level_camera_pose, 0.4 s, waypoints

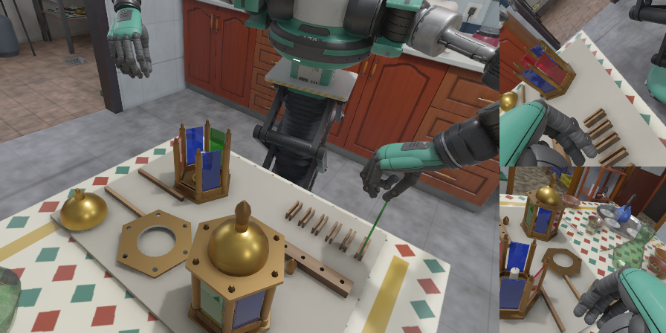R -226 270 721, 25 96 -9, 3 -10 -99, 30, tips 15 24 124, 21 69 126, 4 69 125, -12 70 122, -28 72 109. L 288 351 424, -1 100 0, 80 1 -60, 7, tips 15 -36 124, 24 -58 126, 6 -58 125, -10 -40 66, -22 -39 60. Base. Camera 515, 6 60 80, 99 -10 0
R444567430525596491503490401030t500500500i500500500m500500500r500500500l500500500 L572588356499600500580501440007t500500500i500500500m500500500r500500500l500500500 B500500500

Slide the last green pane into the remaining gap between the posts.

Rt500501500 L576590354498600500582501442007i500501500
